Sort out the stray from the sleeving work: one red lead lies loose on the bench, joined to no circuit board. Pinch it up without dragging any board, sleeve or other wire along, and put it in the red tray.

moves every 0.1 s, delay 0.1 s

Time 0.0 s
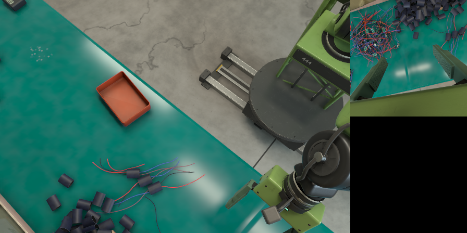C568 R537662254460585466428493569104e609530346

hold
B500496495
B500485483
B500470468
B501457455
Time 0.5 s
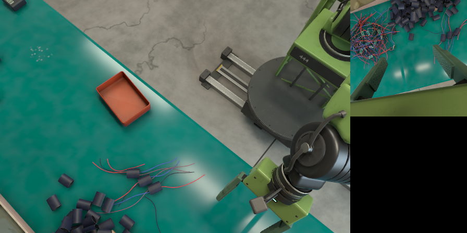C568 R524662264458585468431493572104e601530353

B502449446
B504446443
B506449445
B507457453
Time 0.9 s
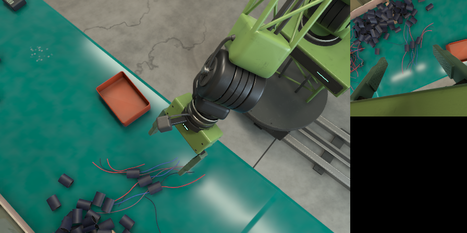C568 R483663304454585475444494583104e573530378

B507469464
B505482480
hold
hold
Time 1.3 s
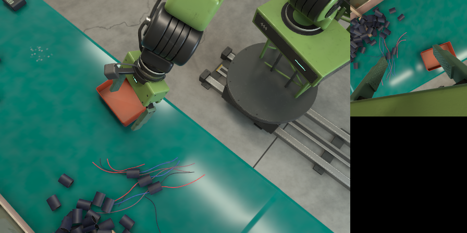C568 R466662321452585479450494586104e562530389

hold
hold
hold
R496505498500496502460
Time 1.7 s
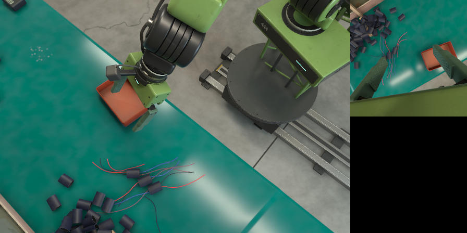C568 R467662320452585479450493586104e563530388

R490510496500492503460
R485516494501488504460
R482518492500484506460
R480521492499482506460
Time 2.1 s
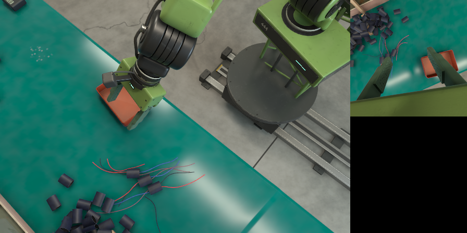C568 R461668318451582471436489576064e556533386

R481522492499482504468
R482522491499482503500
R483522490499482502500
R483522491499482501500
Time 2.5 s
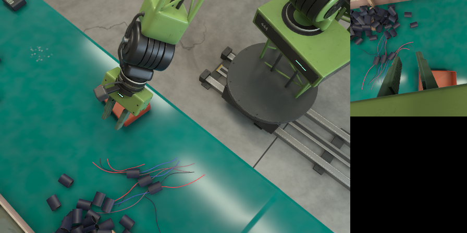C568 R453679314457579457418486556032e542540383

R485522491498481500500
R486522492498481499500
R487522492499481499500
R488522492499481499500
